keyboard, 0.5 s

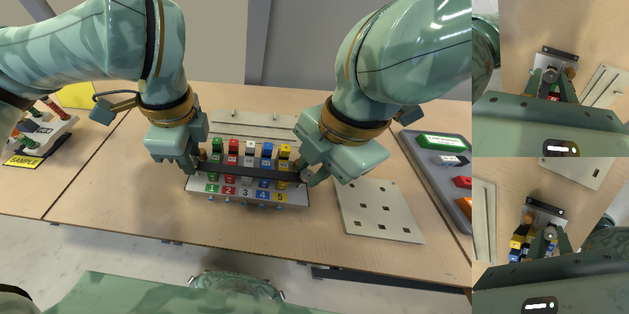R 140 267 149, 0 100 0, 42 0 -91, 25. L -90 266 180, 0 100 1, 8 -1 100, 35. Base. Camera 365, 0 82 58, 100 0 0

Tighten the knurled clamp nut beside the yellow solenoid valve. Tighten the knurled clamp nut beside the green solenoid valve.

R> x25 L> d1 q28
